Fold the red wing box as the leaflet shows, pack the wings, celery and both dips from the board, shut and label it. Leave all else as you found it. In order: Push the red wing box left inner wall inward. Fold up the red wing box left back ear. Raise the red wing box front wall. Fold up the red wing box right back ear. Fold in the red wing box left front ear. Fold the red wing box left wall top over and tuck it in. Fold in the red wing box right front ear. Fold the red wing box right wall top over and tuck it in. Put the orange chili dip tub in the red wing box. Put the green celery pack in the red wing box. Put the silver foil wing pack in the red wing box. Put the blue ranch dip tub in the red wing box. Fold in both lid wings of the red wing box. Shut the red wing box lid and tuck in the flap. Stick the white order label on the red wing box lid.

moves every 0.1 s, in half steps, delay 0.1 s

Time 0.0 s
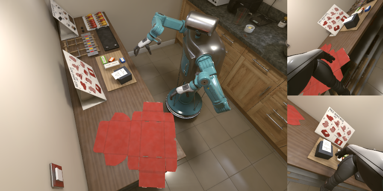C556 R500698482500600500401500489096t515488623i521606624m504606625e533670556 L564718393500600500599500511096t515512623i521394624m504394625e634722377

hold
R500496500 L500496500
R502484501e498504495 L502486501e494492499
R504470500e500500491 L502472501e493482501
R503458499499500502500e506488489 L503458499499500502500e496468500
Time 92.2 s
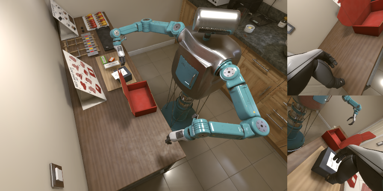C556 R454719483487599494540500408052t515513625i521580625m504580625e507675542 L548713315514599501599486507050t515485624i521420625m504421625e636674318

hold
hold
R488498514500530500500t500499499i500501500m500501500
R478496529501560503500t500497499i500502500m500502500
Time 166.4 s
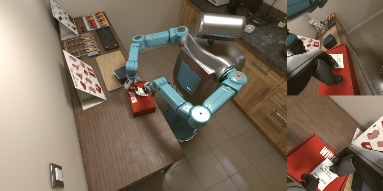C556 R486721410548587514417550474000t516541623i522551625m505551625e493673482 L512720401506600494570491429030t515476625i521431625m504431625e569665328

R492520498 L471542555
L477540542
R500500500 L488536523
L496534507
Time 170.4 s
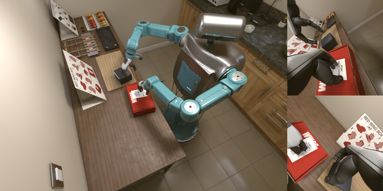C556 R477708446525596513416528453059t515510625i522584625m504584625e501667519 L501728410506600494570492429035t515476625i521425626m504427627e561670340

L479526493
R500500500 L496526495i500502500
L499518497
hold
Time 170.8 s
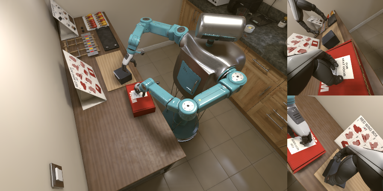C556 R477707451522597513417525450060t515510625i522584625m504584625e506665527 L496731409506600494570492429030t515476625i521431625m504431625e559673343

L501508498
L501492498
L496476495
L461476488
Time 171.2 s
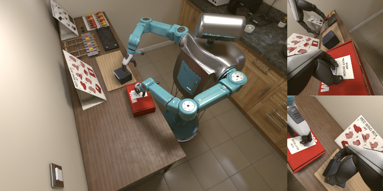C556 R477707451522597513417526450060t515510625i522584625m504584625e506665527 L496730408506600494570492429030t515476625i521431625m504431625e560673343

L432490482
L447512485
L479524493
L498524499
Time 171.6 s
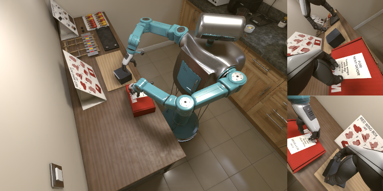C556 R477707451522597513417526450060t515510625i522584625m504584625e506665527 L486730405507600494570491429030t515476625i521431625m504431625e557672349

L500518500
hold
L504506497t500503500i500496501m500496501
L508474489t500508500i500488501m500489501e502476483
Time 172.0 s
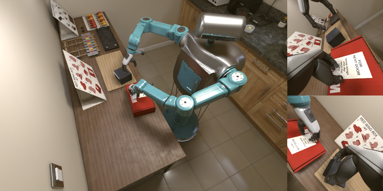C556 R477707451522597513417526450060t515510625i522584625m504584625e506665527 L486731406505600495570492429029t515476625i521432625m504432625e557674349

L515440476498498499500t500513500i499481500m500485501e509458466
L527436449498496504500t500512500i500486500m500486500e527460437
L542458425498494504500i500494500m500493500e543472419
L550476411500492504500
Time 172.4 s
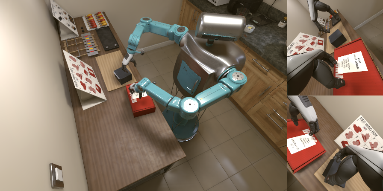C556 R477707451522597513417526450060t515510625i522584625m504584625e506665527 L490721398504600493571492430058t515488625i521414626m504416626e559668342

L551478409500492504500i500501500m500501500
L549478408498492504500
L548478410498492504500
L550478411500494504500
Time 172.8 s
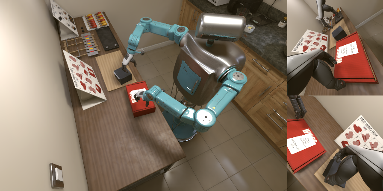C556 R477707451522597513417526450060t515510625i522584625m504584625e506665527 L501716378501600493576495435060t515491625i521415626m504416626e573665324

L547480416500494504500e574486446
L530490448499496502500
L509496482
hold
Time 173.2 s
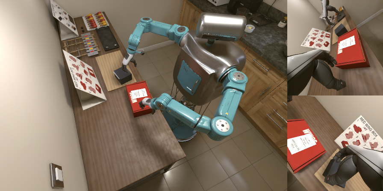C556 R477707451522597513417526450060t515510625i522584625m504584625e506665527 L509713364498600492578497438060t515491625i521415626m504416626e587663313

hold
hold
hold
hold
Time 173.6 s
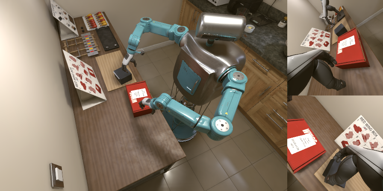C556 R477707451522597513417526450060t515510625i522584625m504584625e506665527 L509713364498600492578497438060t515491625i521415626m504416626e587663313

hold
hold
hold
hold
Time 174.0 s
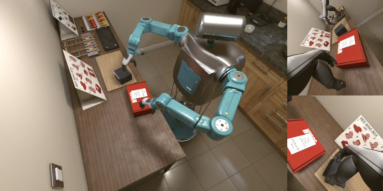C556 R477707451522597513417526450060t515510625i522584625m504584625e506665527 L509713365498600492578496438060t515491625i521415626m504416626e587663313

hold
hold
hold
hold
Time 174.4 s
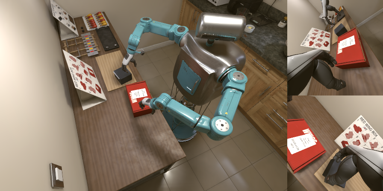C556 R477707451522597513417526450060t515510625i522584625m504584625e506665527 L509713365498600492578496438060t515491625i521415626m504416626e587663313

done
